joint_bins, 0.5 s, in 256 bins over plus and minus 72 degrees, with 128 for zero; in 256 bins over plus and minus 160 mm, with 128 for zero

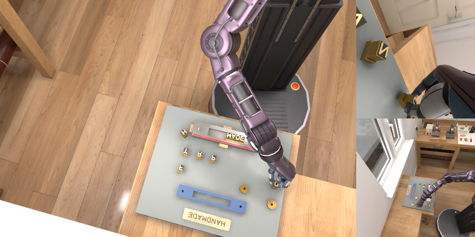R joints 30 34 -54 76 55 -26 -61, 547 -133 53, 54 -15 -83, 27 96 0, 2, tips 13 28 105, 13 50 105, 6 37 59, -9 34 53, -18 33 48. Torso joints 833. Base. Camera 722 -423 1071, -35 0 -94, -2 100 0

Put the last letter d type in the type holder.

110 121 157 151 72 103 179 1 128 128 128 128 128 128 128 128 125 128 128 126 128 128 126 128 128 128 128
